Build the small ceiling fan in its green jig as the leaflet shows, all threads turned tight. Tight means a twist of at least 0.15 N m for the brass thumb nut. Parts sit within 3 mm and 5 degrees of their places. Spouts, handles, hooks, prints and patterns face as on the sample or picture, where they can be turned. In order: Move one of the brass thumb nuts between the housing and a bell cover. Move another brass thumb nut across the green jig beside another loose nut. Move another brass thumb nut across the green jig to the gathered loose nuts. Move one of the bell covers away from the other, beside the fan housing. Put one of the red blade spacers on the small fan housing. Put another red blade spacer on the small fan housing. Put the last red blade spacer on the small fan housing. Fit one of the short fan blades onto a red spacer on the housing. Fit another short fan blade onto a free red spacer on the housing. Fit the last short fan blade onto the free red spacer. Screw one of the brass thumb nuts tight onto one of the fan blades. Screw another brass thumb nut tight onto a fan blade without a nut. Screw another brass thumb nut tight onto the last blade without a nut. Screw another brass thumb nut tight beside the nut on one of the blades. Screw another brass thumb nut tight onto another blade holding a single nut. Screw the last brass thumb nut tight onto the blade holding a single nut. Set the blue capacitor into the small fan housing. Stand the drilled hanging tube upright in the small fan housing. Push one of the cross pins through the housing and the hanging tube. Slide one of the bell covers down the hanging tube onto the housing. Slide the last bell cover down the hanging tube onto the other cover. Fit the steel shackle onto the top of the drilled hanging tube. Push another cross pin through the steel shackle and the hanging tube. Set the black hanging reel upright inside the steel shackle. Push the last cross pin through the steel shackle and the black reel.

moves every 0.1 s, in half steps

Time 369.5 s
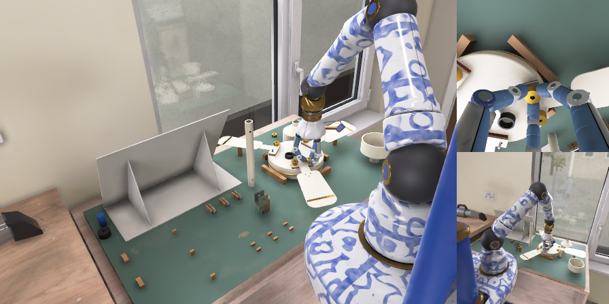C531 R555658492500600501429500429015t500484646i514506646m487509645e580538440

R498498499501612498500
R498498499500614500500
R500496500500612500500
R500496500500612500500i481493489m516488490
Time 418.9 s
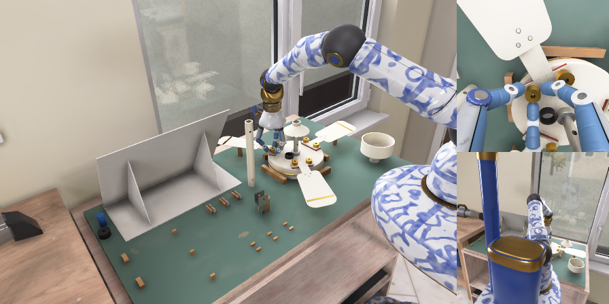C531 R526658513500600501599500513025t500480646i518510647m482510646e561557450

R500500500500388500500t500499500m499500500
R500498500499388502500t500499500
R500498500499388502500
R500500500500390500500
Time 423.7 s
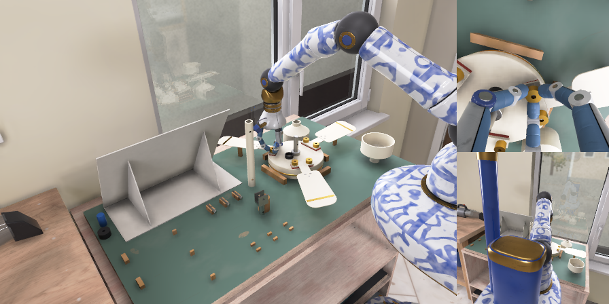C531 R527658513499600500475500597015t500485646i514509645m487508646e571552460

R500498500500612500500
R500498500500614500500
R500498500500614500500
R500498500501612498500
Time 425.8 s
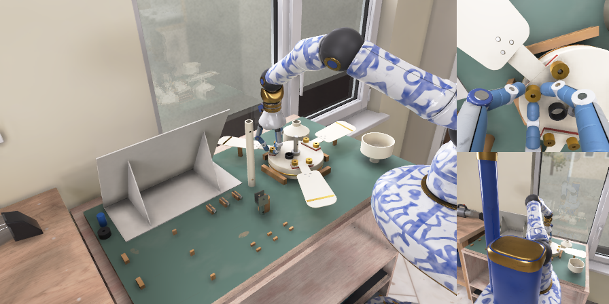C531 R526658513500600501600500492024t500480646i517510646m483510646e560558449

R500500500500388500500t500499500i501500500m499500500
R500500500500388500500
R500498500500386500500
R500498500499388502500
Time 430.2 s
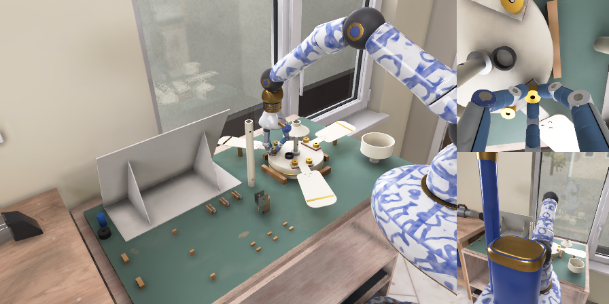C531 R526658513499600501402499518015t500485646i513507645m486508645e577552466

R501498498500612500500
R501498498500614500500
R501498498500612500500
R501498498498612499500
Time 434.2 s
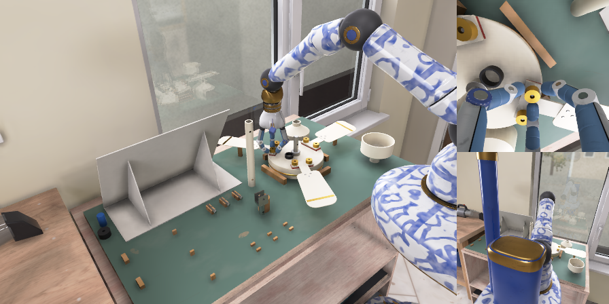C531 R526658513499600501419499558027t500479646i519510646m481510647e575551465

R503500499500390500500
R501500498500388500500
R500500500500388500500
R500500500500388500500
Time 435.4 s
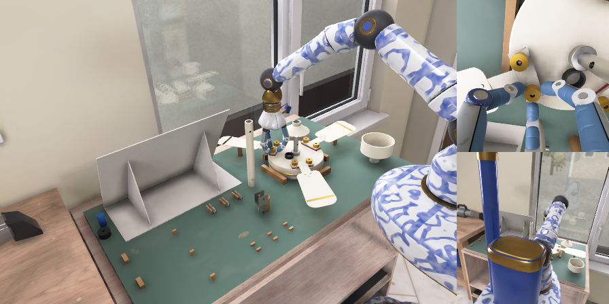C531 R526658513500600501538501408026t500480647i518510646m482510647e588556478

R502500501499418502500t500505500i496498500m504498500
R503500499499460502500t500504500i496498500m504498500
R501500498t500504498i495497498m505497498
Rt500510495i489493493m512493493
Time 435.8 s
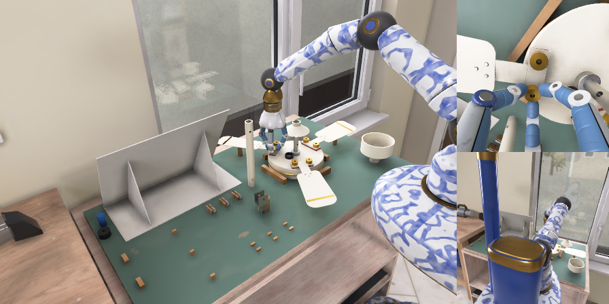C531 R526658513499600501570501429018t500483647i515509647m486508647e590557480

Rt500515492i483489489m518490489
R500500500500530500500m516491490
R500498500500574500500t500516491i482488488m518489488
R500498500501602498500t500517490i481488487m518488487
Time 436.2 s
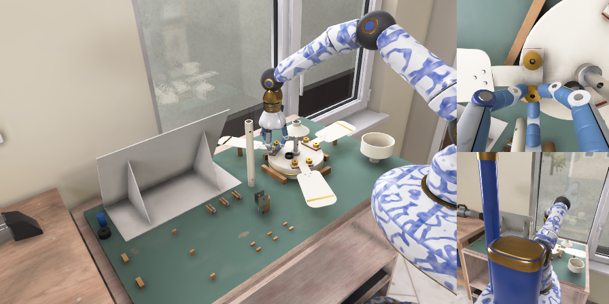C531 R526658513499600501550501413015t500484646i514508646m488508646e589556479

R500498500501610498500m518487487
R500498500500610500500t500517491
R501498498500610500500
R503498499500610500500
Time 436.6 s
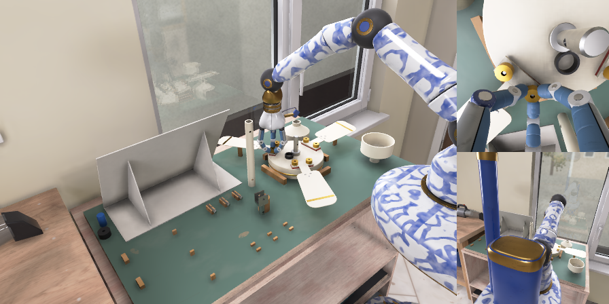C531 R526658514499600501471501404015t500484646i513508645m488508645e585554475

R503498499500610500500
R503498499498612499500
R503498499498612499500
R503498499500610500500
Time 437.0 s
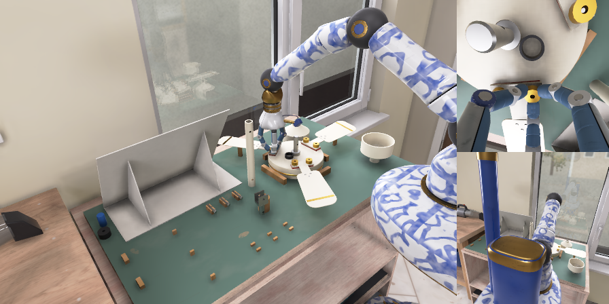C531 R526658514499600500410499456015t500484646i513508645m487508645e580552470

R501498498500610500500
R501498498498612499500
R501498498498612499500i482487488m518486488
R501498496501612498500
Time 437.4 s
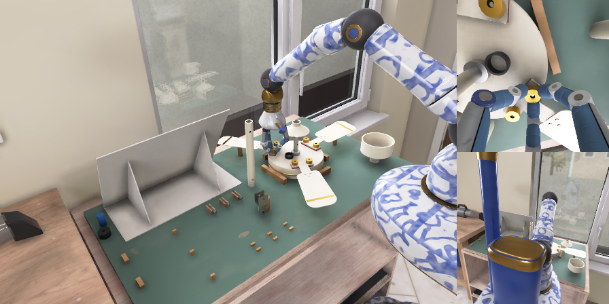C531 R526658514499600500403499526015t500484646i513508645m487508645e576552466

R501498496501612498500
R501498496500610500500e474502473
R501498496500610500500
R501498496500610500500
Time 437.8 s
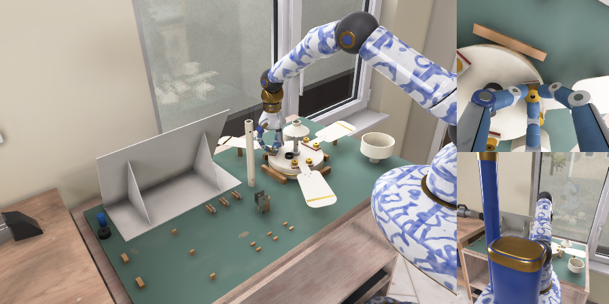C531 R526658514500600501462499593015t500485646i513508645m487508646e571552460

R501498498500610500500
R501498496500612500500i482486488m518485487
R500498496500610500500
R499498497500594500500
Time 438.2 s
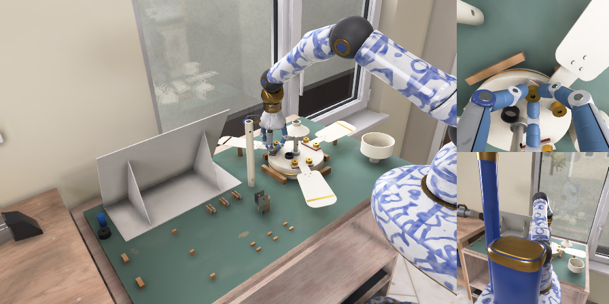C531 R527658514499600501542499591015t500484646i514508646m487508646e566554456

R499498497500570500500
R499498497500556500500
R499498497500552500500
R499498497500552500500
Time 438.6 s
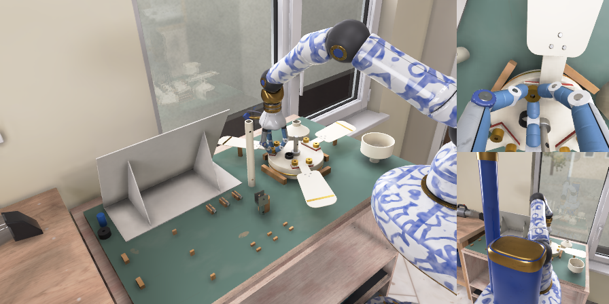C531 R527658514499600501579500562015t500484646i514508646m487508646e564555453

R499498497500550500500i482486487m517484487
R499498497500550500500
R498498499500550500500
R498498499500550500500
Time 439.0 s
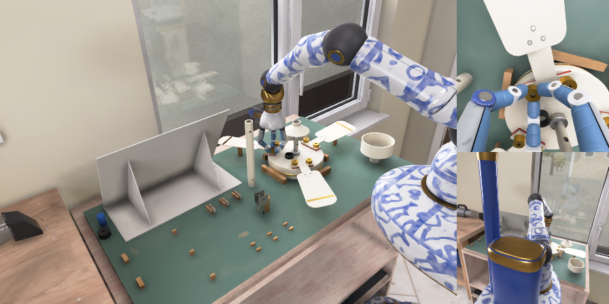C531 R527658513500600501596500529015t500484646i515506646m488508645e562556451

R498498499500550500500i480489487m515483488
R498498499500552500500
R498498499500552500500
R499498502500550500500i477490487
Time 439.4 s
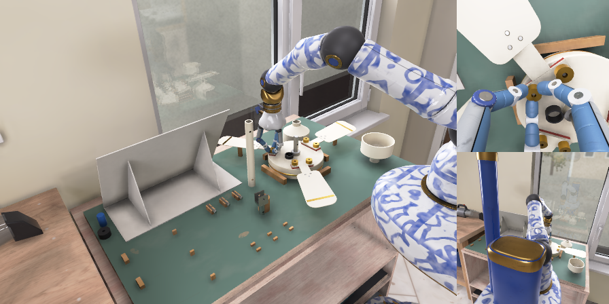C531 R526658513500600501600501491015t500485646i517505646m488505645e560557449

R499498502500550500500i476491486m514487489
R501498503500550500500
R501498503500552500500
R501498503500544500500i475493486
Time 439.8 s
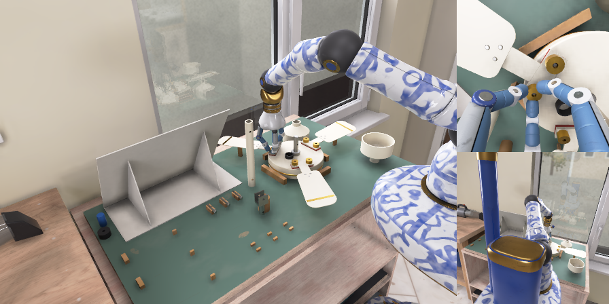C531 R526658513499600500592501460015t500485646i518504646m489506645e559559448

R503498503500530500500
R503498503500520500500
R503498503501518498500t501516491i473496486m512485490
R502500501500494500500
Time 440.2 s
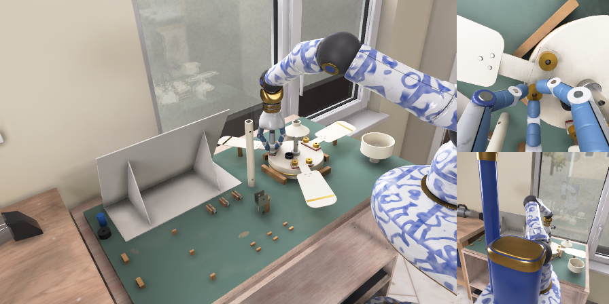C531 R526658513499600500580501440015t500485646i518503646m489508645e558560447

R501500498t501517491i473497486m512483489
hold
hold
Rt501516491i473497486m513483489
R501500498500512500500t501516491
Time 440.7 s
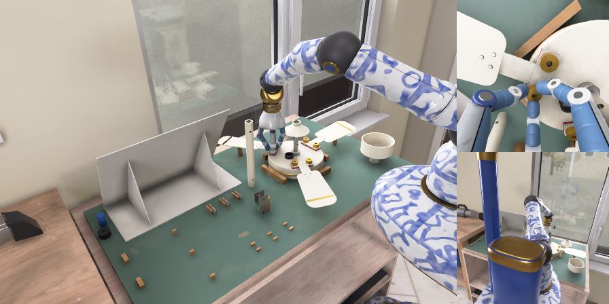C531 R526658513499600500584501445015t500485646i517504646m488507645e558559447

R501500498500534500500t501516491i473498486m513482489
R501498498500552500500t501516491i472498486
R500498500498558499500t501516491i472500486m513481488
R500500500498546499500t501516491i472502486m512480488
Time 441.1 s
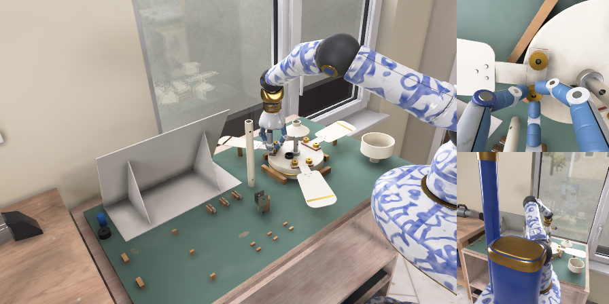C531 R526658513499600500563501422015t500486645i516502645m489509646e557561446

R501500498500524500500t502516491m512478487
R500500500500498500500t502516492i472504486m512477487
Rt502516492i471505486
Rt502515492m512476487
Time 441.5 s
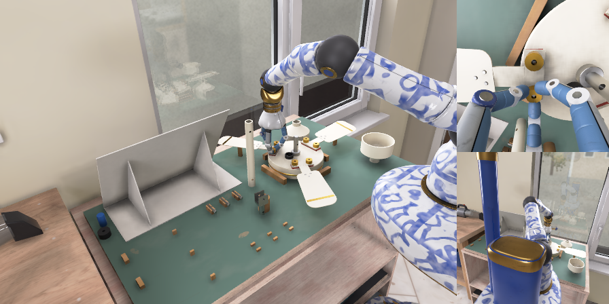C531 R526658514499600500559501419014t500486645i516503645m488510646e557561447

Rt502515492
Rt502515492
Rt502513493i476499488m514482488
Rt501505497i491499496m506493496
Rt500499500i500501500m499500500
Rt500499500i501501500
Rt500499500i500502500m497500500
Rt500498500i501503500m497500500
Rt500496500i502504500m496501500
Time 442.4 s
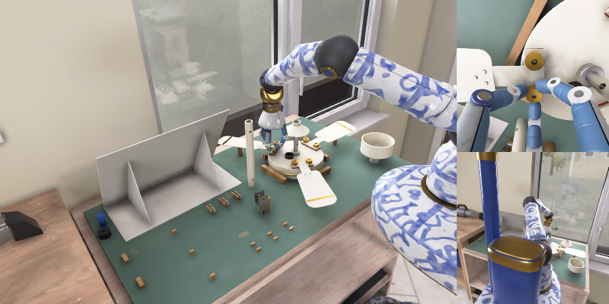C531 R526658514499600500558501419020t500483646i519503645m486511646e557561446

hold
hold
Rt500499500i500502500
Rt500498501i500503501m498500501
Ri500504501
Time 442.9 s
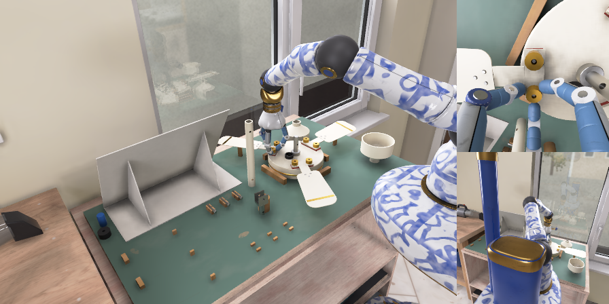C531 R526659513499600500558501419026t500480646i520507646m483512646e557561446

Rt500498501i500504501m498499501
Rt500498500
hold
R500498500t500499500m499500500
R501486498
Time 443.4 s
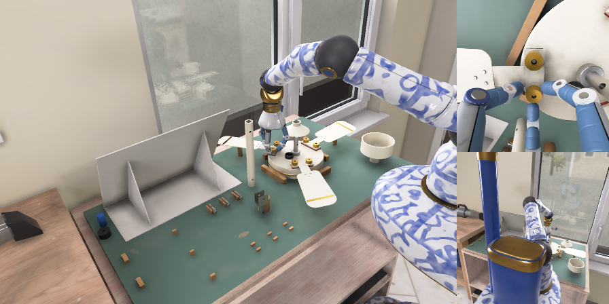C531 R526658514499600500558501419029t500477646i520511646m481511647e557561446

R501470498
R502468494500492500500
R505474487503480499500
R511478477503472499500
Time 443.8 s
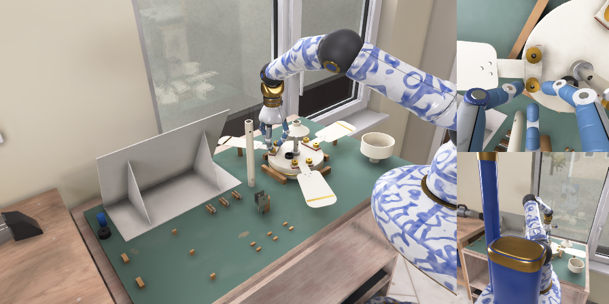C531 R526653512499600501563501423030t500477646i520511646m480512647e558557444

R516478465503466499500
R519478458503464499500
R518480453503464499500i500501500
R522480450503462497500
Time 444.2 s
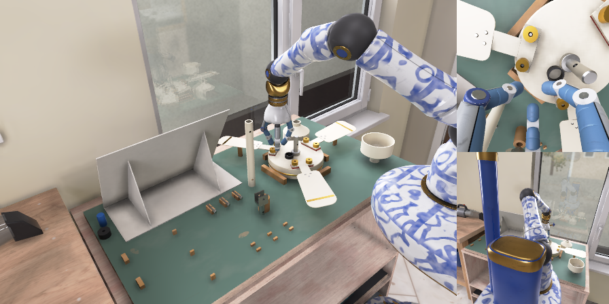C531 R530648504499600503581503442030t500477646i520511647m480512647e562547437

R522480450503464497500
R522482449503464497500
R523482447501464496500
R523482447501464496500
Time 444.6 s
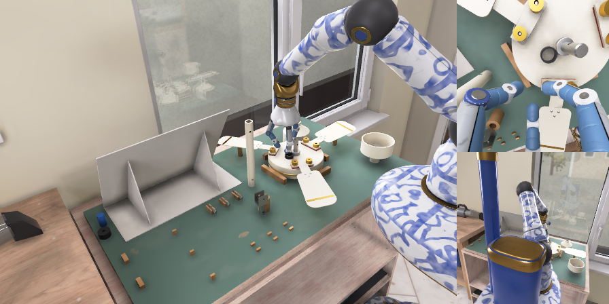C531 R535644493500600506594502466030t500477646i520512647m480512647e568538429

R523484447501464496500
R523484447501464496500
R523482447503466497500
R522484450503468497500
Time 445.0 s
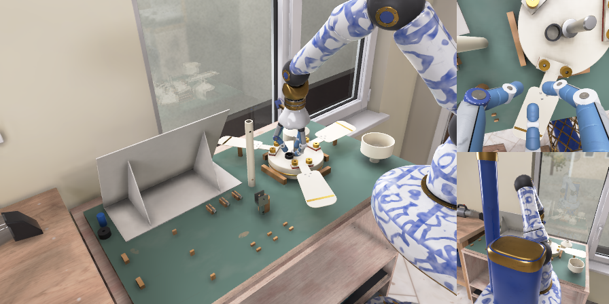C531 R540641481500600508600501492030t500477646i520512647m480512647e576530422

R519486456501470496500
R516490465500476496500
R514490471501480496500
R512490475501484496500
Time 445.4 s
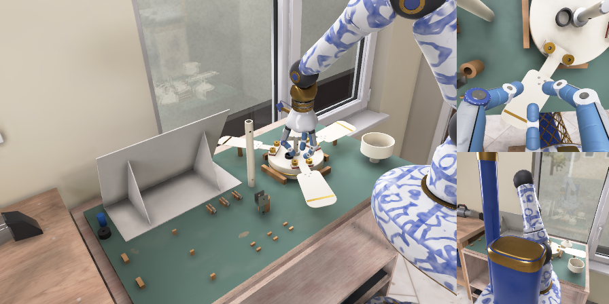C531 R543638473500600510599499511030t500477646i520512647m480512647e582525418

R511492477501486498500
R506496485501490498500
hold
hold
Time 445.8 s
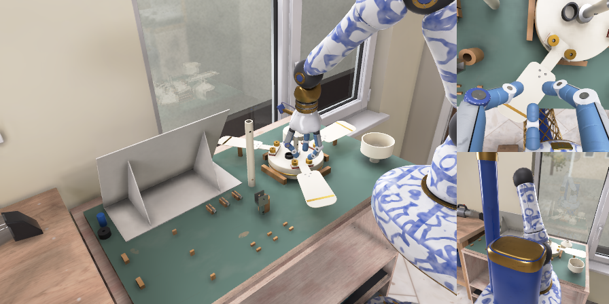C531 R545637470501599511598497518030t500477646i520512647m480512647e585523416

hold
hold
B500502500
B500505500
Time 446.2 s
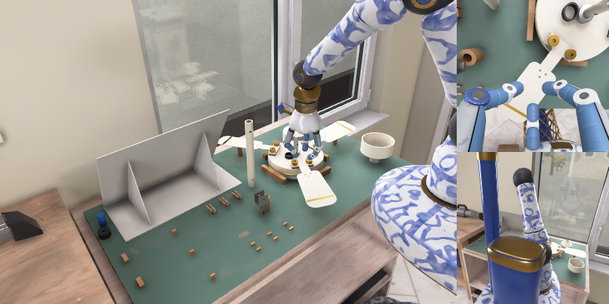C531 R544637470501599510598497518030t500477646i520512647m480512647e585523416

B500510500
B500515500
B500520500
B500524500
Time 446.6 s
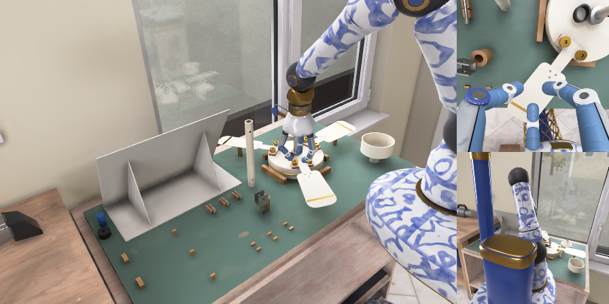C531 R539637466501599510598497518030t500477646i520512647m480512647e580523413

B500529500
B500532500
B500536500
B500539500
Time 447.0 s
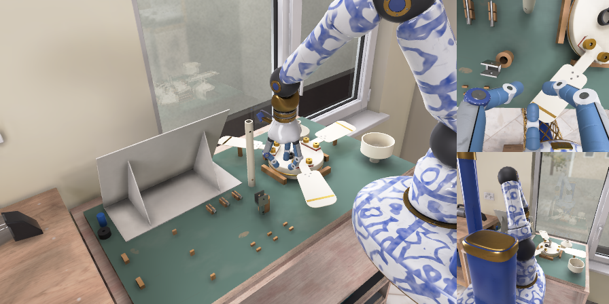C531 R527637457501599510598497518030t500477646i520512647m480512647e569523405

B500543500
B500545500
B500547500
B500548500
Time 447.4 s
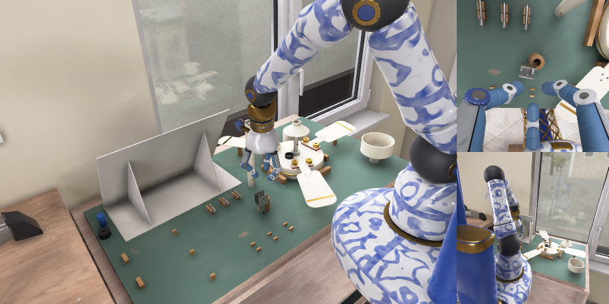C531 R511637446501599510598497518030t500477646i520512647m480512647e554523394

B500550500
B500552500
B499553501
B499552501
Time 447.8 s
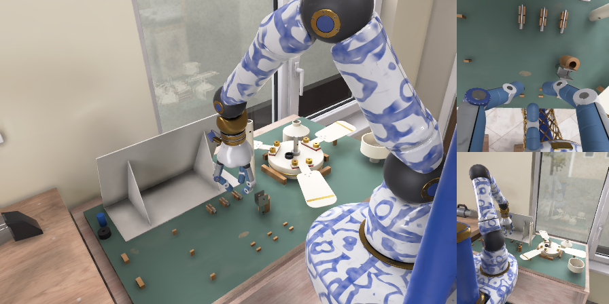C531 R493638432501599510598497518030t500477646i520512647m480512647e536523381

B500551500
B500551499
B500549500
B500548500
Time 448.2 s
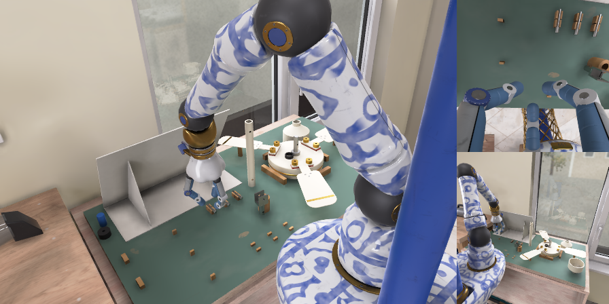C531 R477638421501599510598497518030t500477646i520512647m480512647e518523368

B500546500
R500500500 B500543500
B500540500
B500537500
